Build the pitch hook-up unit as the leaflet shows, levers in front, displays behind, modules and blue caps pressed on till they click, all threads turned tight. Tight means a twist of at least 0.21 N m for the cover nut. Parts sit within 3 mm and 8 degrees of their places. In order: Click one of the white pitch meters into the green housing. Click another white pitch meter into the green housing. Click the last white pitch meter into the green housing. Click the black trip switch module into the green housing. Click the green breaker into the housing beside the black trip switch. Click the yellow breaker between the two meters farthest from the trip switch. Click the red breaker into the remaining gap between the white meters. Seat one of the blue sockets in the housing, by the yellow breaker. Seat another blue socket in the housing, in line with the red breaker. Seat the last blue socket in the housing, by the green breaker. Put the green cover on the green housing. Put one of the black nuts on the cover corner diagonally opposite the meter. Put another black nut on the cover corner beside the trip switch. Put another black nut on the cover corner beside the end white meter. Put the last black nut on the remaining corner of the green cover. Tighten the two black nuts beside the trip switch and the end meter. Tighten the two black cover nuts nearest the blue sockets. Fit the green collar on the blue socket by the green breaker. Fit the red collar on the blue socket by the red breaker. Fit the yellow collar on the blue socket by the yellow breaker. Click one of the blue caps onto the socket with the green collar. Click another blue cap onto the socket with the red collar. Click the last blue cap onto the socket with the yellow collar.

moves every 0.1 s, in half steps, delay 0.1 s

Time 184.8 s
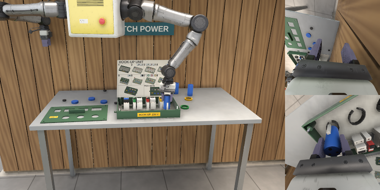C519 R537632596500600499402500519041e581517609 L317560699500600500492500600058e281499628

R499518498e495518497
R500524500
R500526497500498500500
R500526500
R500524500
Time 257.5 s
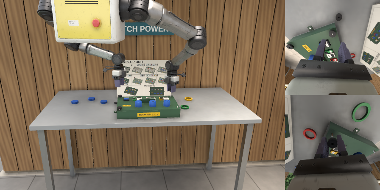C519 R549631640500600500565500424026e574534581 L459619633500600500542500591038e383547648

hold
R500500500503500497500
R500500500506500492500
R500502500511500485500
R500502500517500480500
R500502500517500480500
R500502500515500484500
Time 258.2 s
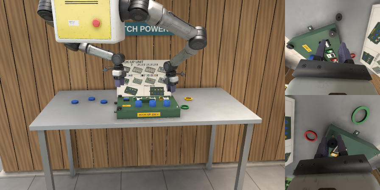C519 R549631640509599508565500424026e574534580 L459619633500600500542500591038e383547648

R500502500509500489500
hold
hold
hold
hold
hold
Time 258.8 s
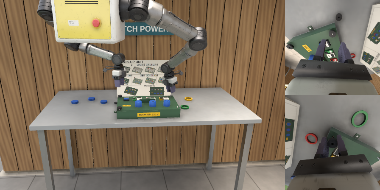C519 R549631640517597515565500424026e574535579 L459619633500600500542500591038e383547648

hold
R501504502
R500512500
R500520500
R499524498
R502520499
R501514502
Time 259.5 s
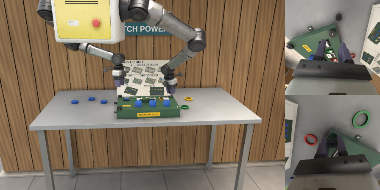C519 R549635640517597515565500424026e573537579 L459619633500600500542500591038e383547648

hold
R501504502
hold
R500500500
R499500498
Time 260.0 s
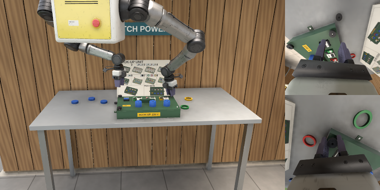C519 R549637640517597514565500424026e572538580 L459619633500600500542500591038e383547648

hold
hold
R500502500
R500506500
R501508502
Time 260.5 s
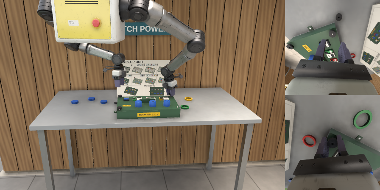C519 R549637640517597515565500424026e572538580 L459619633500600500542500591038e383547648

R500510500
R500508500
hold
hold
R501504502500500500512
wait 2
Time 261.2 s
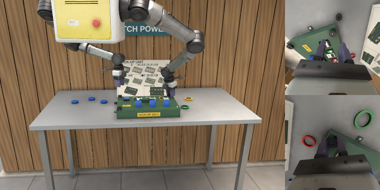C519 R549638640517597514565500424026e572539580 L459619633500600500542500591038e383547648

hold
hold
hold
R499500498 L498500501
R499492498 L492500512
R497480500 L482500526
